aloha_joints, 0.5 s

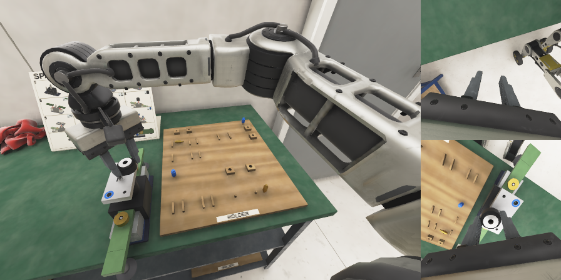R joints 101 1 -93 80 -78 89 -136, 418 68 977, -1 0 -100, -56 83 0, 39. L joints 132 100 -115 120 -88 108 -16, 291 435 979, -1 0 -100, -62 -79 0, 36. Torso joints 375. Base. Head -20 40. Camera 120 -29 1257, 72 -26 -65, -34 -94 0
[2.305, 1.745, -2.010, 2.092, -1.528, 1.884, -0.284, 0.33, 1.766, 0.026, -1.624, 1.399, -1.363, 1.561, -2.366, 0.35, 0.375, 0.000, 0.000, 0.000, -0.350, 0.701]

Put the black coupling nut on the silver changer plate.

[2.305, 1.746, -2.010, 2.091, -1.527, 1.884, -0.285, 0.33, 1.756, -0.111, -1.603, 1.219, -1.380, 1.589, -2.698, 0.26, 0.375, 0.000, 0.000, 0.000, -0.349, 0.701]
